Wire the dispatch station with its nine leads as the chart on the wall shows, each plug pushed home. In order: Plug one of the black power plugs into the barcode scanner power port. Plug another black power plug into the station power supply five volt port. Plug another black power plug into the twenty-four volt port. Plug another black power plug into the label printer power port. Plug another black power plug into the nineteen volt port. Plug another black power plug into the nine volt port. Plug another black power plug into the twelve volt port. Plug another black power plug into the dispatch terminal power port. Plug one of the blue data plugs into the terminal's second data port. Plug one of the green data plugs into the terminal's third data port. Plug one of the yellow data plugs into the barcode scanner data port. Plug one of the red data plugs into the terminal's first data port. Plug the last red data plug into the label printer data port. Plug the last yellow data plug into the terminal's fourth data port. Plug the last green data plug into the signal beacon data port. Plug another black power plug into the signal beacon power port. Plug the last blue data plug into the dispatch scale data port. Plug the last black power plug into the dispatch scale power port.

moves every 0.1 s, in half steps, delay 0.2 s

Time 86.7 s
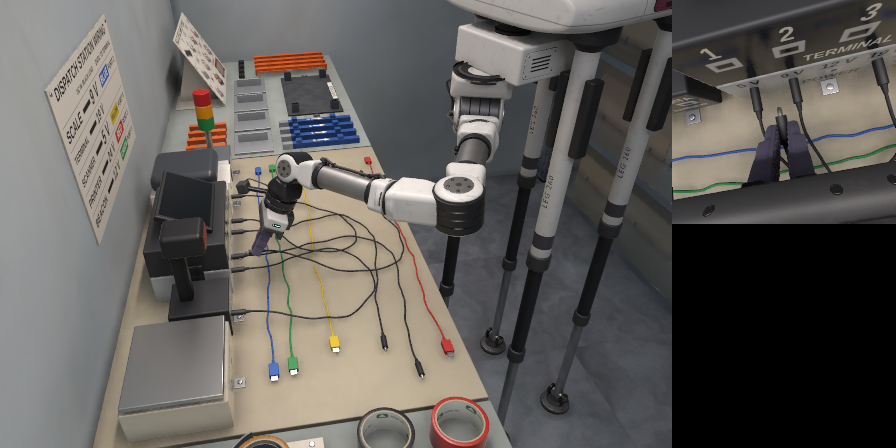C535 R448693498456590493485500599010e551635453

R494506527
R485516554
R478522569e446508520
R474522568
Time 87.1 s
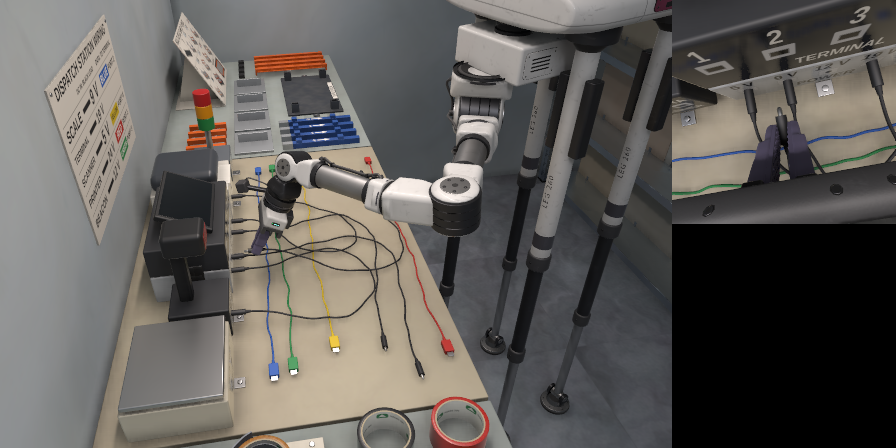C535 R448693500456590493484500599010e550635454

R472518551
R468516532
R471510512
R475504502
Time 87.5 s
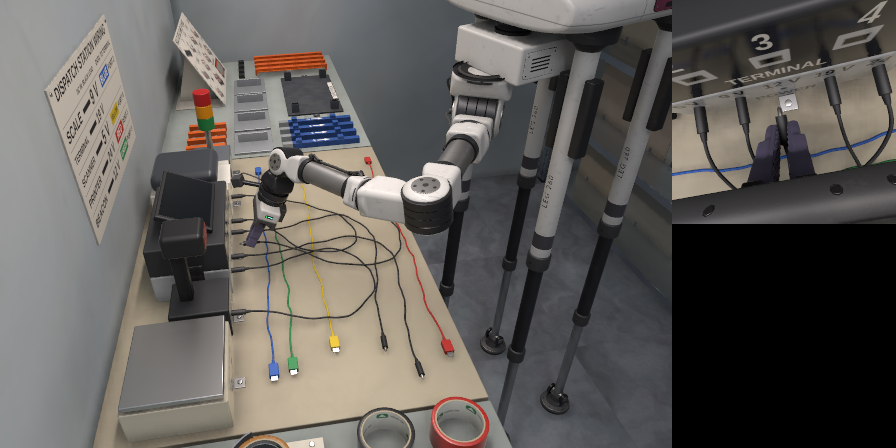C535 R443698513456590493485501599010e538638459

R476498496
R476498496
R477500495
R475500494
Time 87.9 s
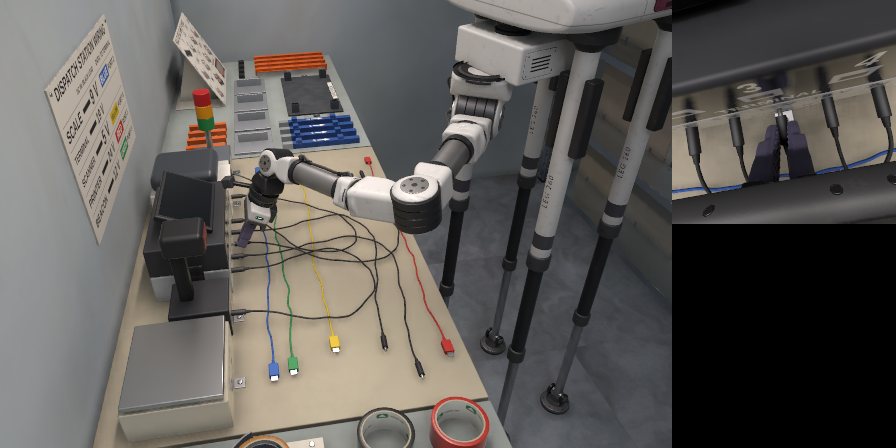C535 R437699514457590493485500599010e533639461

hold
R485500494
hold
hold
